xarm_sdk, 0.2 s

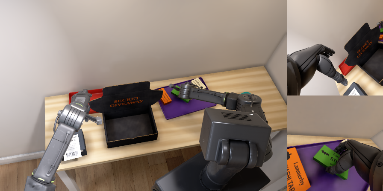R 555 -381 827, 19 8 -98, 41 -91 0, 51, tips 14 8 105, 18 72 105, 3 72 105, -11 72 102, -23 71 93. L 533 152 1163, 17 -11 -98, -82 53 -21, 81, tips 13 10 103, 18 -89 104, 3 -90 105, -11 -90 102, -24 -88 86. Base. Camera -7 291 2054, 45 -33 -83, -54 -84 4
right.set_servo_cartesian([554.6, -381.2, 827.5, 179.9, -11.9, 24.2])
right.set_gripper_position(541)
right.move_thumb(13.7, 8.1, 104.8)
right.move_index(17.7, 71.8, 105.3)
right.move_middle(3.4, 72.1, 105.3)
right.move_ring(-10.7, 71.5, 102.3)
right.move_little(-22.5, 70.7, 92.9)
left.set_servo_cartesian([532.8, 152.4, 1163.4, -167.9, -0.1, -122.9])
left.set_gripper_position(850)
left.move_thumb(12.6, 10.3, 103.3)
left.move_index(17.7, -89.0, 104.2)
left.move_middle(3.3, -89.5, 105.2)
left.move_ring(-10.5, -90.1, 102.1)
left.move_little(-23.6, -87.9, 85.7)
base.move(0.0, 0.0, 0.0)

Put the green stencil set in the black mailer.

right.set_servo_cartesian([547.5, -374.0, 871.5, 180.0, -11.8, 26.2])
right.set_gripper_position(383)
right.move_thumb(13.3, 26.6, 101.8)
right.move_index(17.7, 60.9, 104.3)
right.move_middle(3.4, 67.7, 104.3)
right.move_ring(-10.6, 68.5, 102.3)
right.move_little(-23.5, 75.2, 92.0)
left.set_servo_cartesian([532.7, 152.5, 1163.6, -167.9, -0.1, -122.9])
base.move(0.0, -0.1, 0.0)
